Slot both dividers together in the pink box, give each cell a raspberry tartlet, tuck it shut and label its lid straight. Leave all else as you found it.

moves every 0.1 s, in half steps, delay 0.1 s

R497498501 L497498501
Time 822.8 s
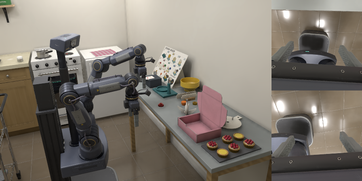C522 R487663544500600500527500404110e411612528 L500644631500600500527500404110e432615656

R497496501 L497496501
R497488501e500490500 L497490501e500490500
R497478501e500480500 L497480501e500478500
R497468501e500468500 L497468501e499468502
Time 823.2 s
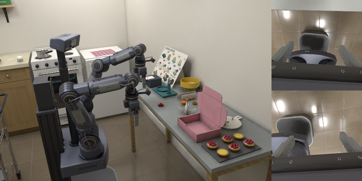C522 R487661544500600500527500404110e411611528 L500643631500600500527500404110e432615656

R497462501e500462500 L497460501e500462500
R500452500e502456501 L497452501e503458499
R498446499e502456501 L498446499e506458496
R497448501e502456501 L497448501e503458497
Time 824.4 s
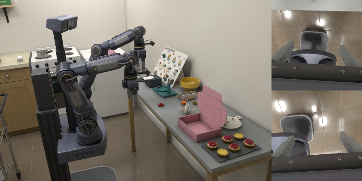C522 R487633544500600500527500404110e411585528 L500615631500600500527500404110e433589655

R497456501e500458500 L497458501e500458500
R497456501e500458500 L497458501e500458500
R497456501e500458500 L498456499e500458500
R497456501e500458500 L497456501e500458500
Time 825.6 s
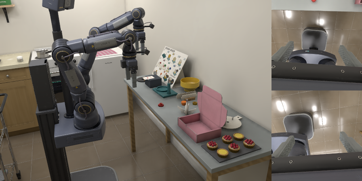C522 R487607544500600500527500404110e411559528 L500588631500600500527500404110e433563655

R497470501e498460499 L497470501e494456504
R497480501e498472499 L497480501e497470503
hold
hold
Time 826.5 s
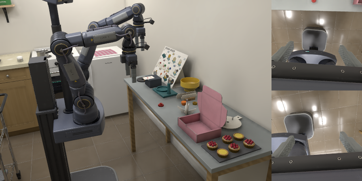C522 R487601544500600500527500404110e411551528 L500583630500600500527500404110e432554656

B513477499
B519467498
B524459498
B528452498
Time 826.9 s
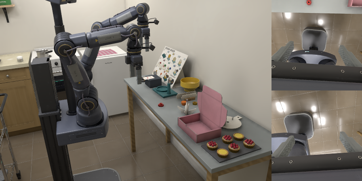C522 R495601535500600500527500404110e417551521 L509583622500600500527500404110e439554649

L498498499 B532447498
B534443497
B534442497
B535440497
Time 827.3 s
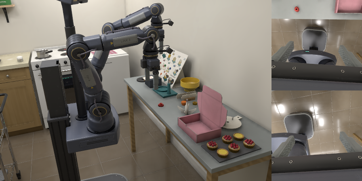C522 R514601516500600500526500403110e435551504 L528583603500600500526500403110e458554631

B534441497
B531446497
B529451498
B526456498
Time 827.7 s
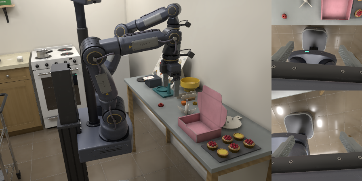C522 R533601496500600500525500403110e454551484 L547583582500600500525500403110e478554611

B520466498
B515474499
B509484500
hold
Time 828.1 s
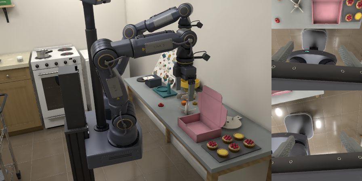C522 R544601484500600500525500403110e466551472 L559583571500600500525500403110e490554599

hold
L496502507500500500460 B500500500
L503514518501500498460
L508532534501498498460
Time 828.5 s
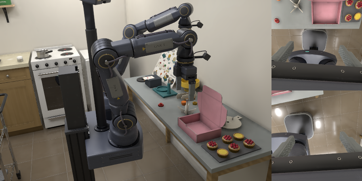C522 R544601484500600500525500403110e467551470 L559584571500600500525500403110e492554597

L510550560501498498460
L512562581501498496460
L513568588502498494460
L513572590500498494463
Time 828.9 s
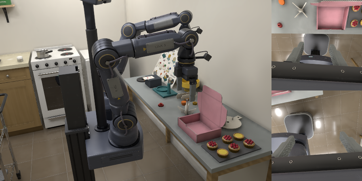C522 R544601484500600500525500403110e468551470 L562595584502600501526500403054e488553604

L513572588499498496500
L513570588501498496500
L515570589502498494500
L513570588502498494500
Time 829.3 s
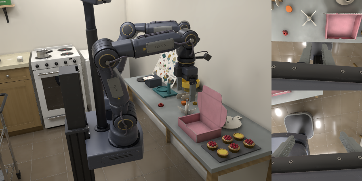C522 R544601484500600500525500403110e468551470 L566610602505600501528500404024e485552612

L513570588502496494500
L514572587
L515570585501498496500
L515572589501498496500
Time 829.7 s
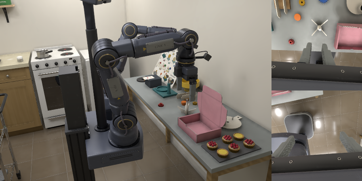C522 R544601484500600500525500403110e468551470 L569625620508600502529500404024e486554618

L514570587502498494500
L514570587502498494500
L514570587502498494500
L514570587501498496500
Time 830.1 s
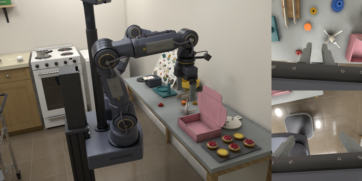C522 R544601484500600500525500403110e468551470 L573640639511599503531500405024e491559624

L515568585501498496500
L515570589501498496500
L514570587502498494500
L514572587
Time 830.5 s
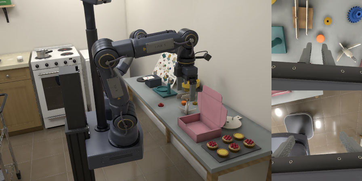C522 R544601484500600500525500403110e468551470 L576655657513599504532499405024e498566632

L514572587501498496500
L514566580501498496500
L510554566503498497500
L508538547503498497500
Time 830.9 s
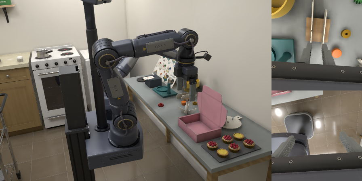C522 R544601484500600500525500403110e468551470 L579670674516599505533499406024e505578640

L505518525
L500504506
hold
hold
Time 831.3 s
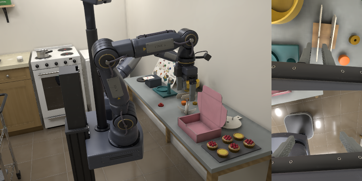C522 R544601484500600500525500403110e467551470 L580674679516598506534500406024e507583643

hold
hold
L498496499
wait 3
L501512496
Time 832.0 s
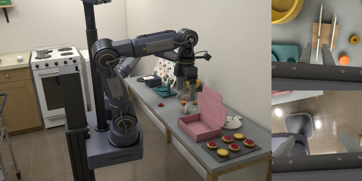C522 R544601484500600500525500403110e468551470 L580674679517598506534500406024e507583643

L504528495
L506546496
L503552497
L501548496
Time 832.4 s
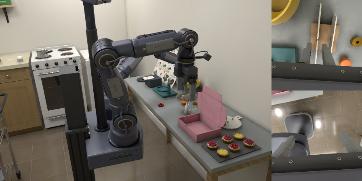C522 R544601484500600500525500403110e468551470 L582681678516598506534500406024e509586644

L499534497
L498518499
hold
hold
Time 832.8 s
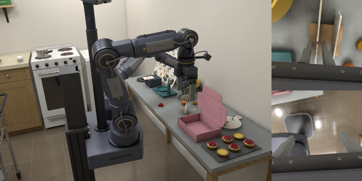C522 R544601484500600500525500403110e467551470 L582687678516598506534500406024e511590644

L498496499500500500476
hold
hold
hold
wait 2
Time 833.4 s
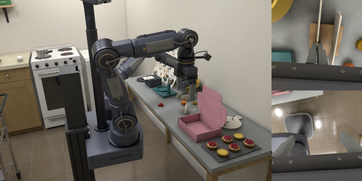C522 R544601484500600500525500403110e467551470 L582687678516598506534500406002e511590644

hold
hold
L500474500
L499448497500502500500
L495418484500510500500
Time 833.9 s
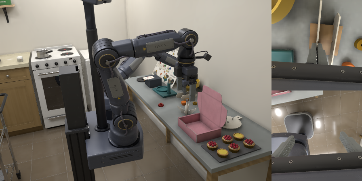C522 R544601484500600500525500403110e467551470 L582684678516598506534500406001e511589644

L489404469500518500500
L483400448500528500500
L477410434500534500500
L473414422498536499500
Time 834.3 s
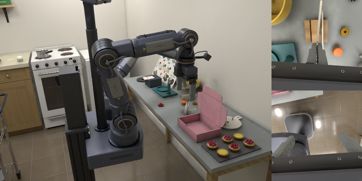C522 R544601484500600500525500403110e467551470 L579665671517598504519500402001e504578641

L469418419499536502500
L466426416499536502500
L466428411500538500500
L464434409498536499500
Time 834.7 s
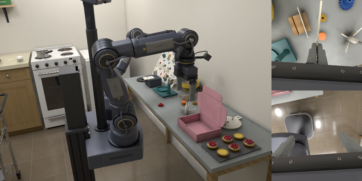C522 R544601484500600500525500403110e468551470 L573649654518598499493500400001e493565636

L464438404500536500500
L463448400499538502500
L465456394499538502500
L469468389500538500500
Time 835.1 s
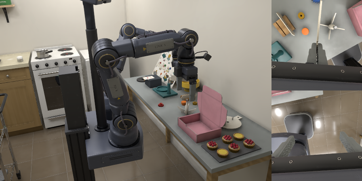C522 R544601484500600500525500403110e468551470 L566637633517598494467500406001e483557631

L476480387500538500500
L484494388498536499500
L491508386497536501500
L501522385500536500500
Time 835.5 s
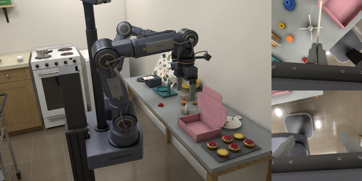C522 R544601484500600500525500403110e468551470 L562634610515598490443500418001e479554627

L510532390500536500500
L519542395498534499500
L524548400498534499500
L530552400500534500500
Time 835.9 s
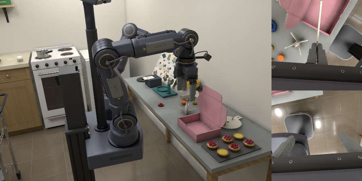C522 R544601484500600500525500403110e468551470 L565642587511598487424500435001e488556622

L533552405500532500500
L536554407499532497500
L537552411499532497500
L530542428501528498500
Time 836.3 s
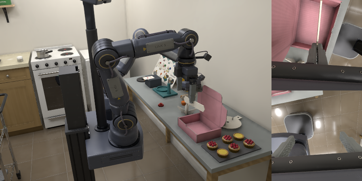C522 R544601484500600500525500403110e468551470 L572653567508598484411500455001e504564614

L519530447500520500500
L509514473498510499500
hold
hold
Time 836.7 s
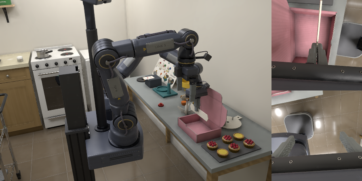C522 R544601484500600500525500403110e468551470 L576659557506598483406500467001e513570608

hold
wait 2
L497498503
hold
L497498503
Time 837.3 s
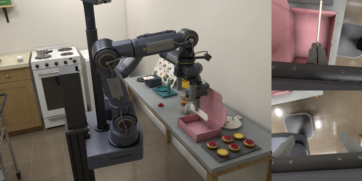C522 R544601484500600500525500403110e468551470 L576658558506598483406500466001e513570608

hold
hold
hold
L501514509
L505532518
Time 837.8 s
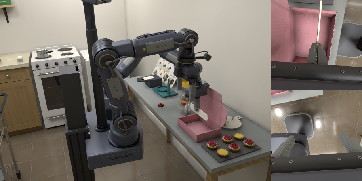C522 R544601484500600500525500403110e468551470 L576659558506598483406500466001e513570608

L508556528
L509572530
L507580523501500498500
L502578513
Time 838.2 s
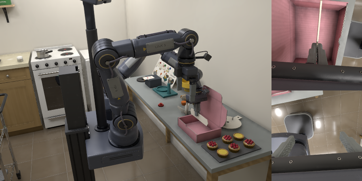C522 R544601484500600500525500403110e468551470 L578671563506598483406500466001e516575610

L500570506
L499560502
L498544499
L497530501
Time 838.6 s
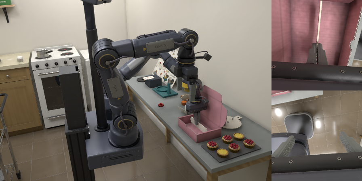C522 R544601484500600500525500403110e468551470 L579685564506598484406500466001e522581609

hold
L497502501500500500522
hold
hold
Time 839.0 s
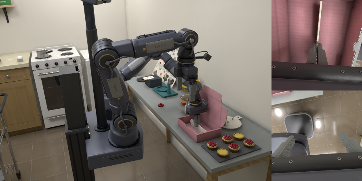C522 R544601484500600500525500403110e468551470 L579688564506598484406500466001e523583609

hold
hold
hold
hold
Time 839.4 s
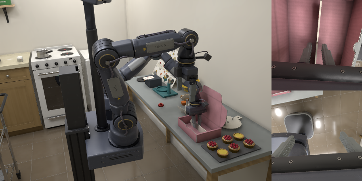C522 R544601484500600500525500403110e468551470 L579688564506598484406500466023e523583609

hold
hold
hold
hold
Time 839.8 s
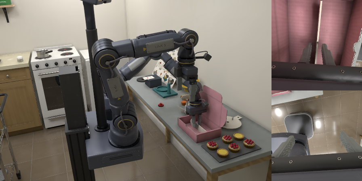C522 R544601484500600500525500403110e468551470 L579688564506598484406500466023e523583609

hold
L496474505
L494448511
L490420518500494500500
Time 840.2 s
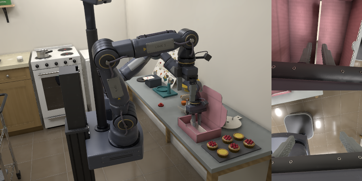C522 R544601484500600500525500403110e468551470 L579685565506598484406500466023e522582609

L481412527500486500500
L471412545502476501500
L463428564502466501500
L463438581501460503500
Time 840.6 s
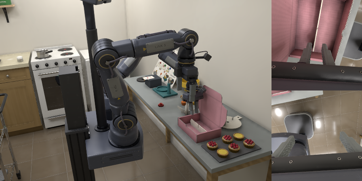C522 R544601484500600500525500403110e468551470 L574668572508599485411501455023e513572613

L469446589501460503500
L481456591501460503500
L493464594501460503500
L503474600501460503500
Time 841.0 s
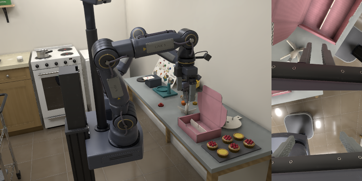C522 R544601484500600500525500403110e468551470 L569657590511599489428500431023e500562620

L510480598502462501500
L516490600502460501500
L520498601501460503500
L524508600501460503500
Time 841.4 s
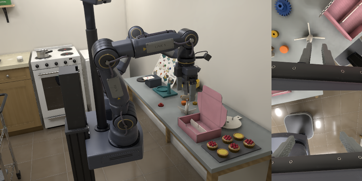C522 R544601484500600500525500403110e468551470 L572654611513599493451500413023e495561625

L526514601501460503500
L527520599501460503500
L523528598501460503500
L520534595502460501500
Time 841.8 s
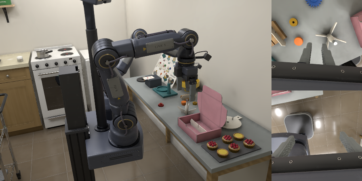C522 R544601484500600500525500403110e468551470 L578658632511599497477499403023e499566628

L517540596502460501500
L515544591499460502500
L512548588499460502500
L512550588501460503500
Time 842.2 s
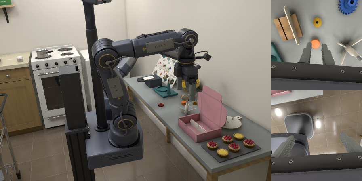C522 R544601484500600500525500403110e468551470 L582667651510599500507499400023e506574633

L511548583502462501500
L510540566500470500500
L507530549500478500500
L505514525500488500500
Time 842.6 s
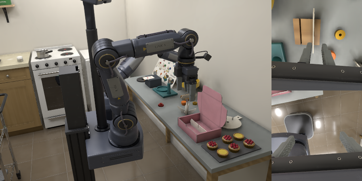C522 R544601484500600500525500403110e467551470 L584676667509600502531499405023e512585638

L499504508
hold
hold
hold
hold
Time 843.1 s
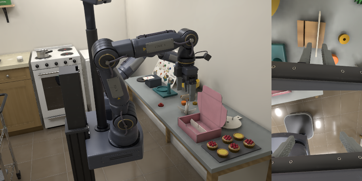C522 R544601484500600500525500403110e467551470 L585677669509600503534500406023e514587639

L499498497
L499498496
hold
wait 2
L498508499
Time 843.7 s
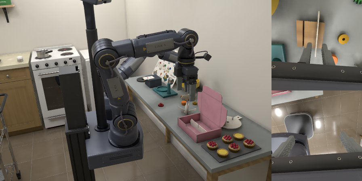C522 R544601484500600500525500403110e467551470 L585677668509600503534500406023e514587639

L498520499
L498532499
L498538499
L498536499
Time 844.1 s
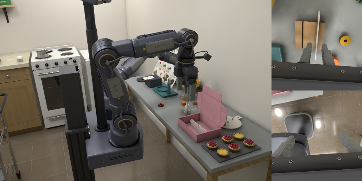C522 R544601484500600500525500403110e467551470 L585682668509600503534500406023e515589639

L497526501
L497512501
hold
hold
